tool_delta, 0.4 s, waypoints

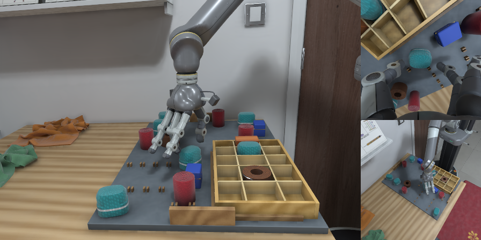R 7 321 759, -2 100 -2, -67 -3 -74, 81, tips 0 -53 176, 30 122 159, 0 51 178, -30 119 162. Camera 423, -2 31 95, 100 6 0

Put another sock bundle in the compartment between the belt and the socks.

R500500522500500500501t500499500i500503498m500500500r500506494
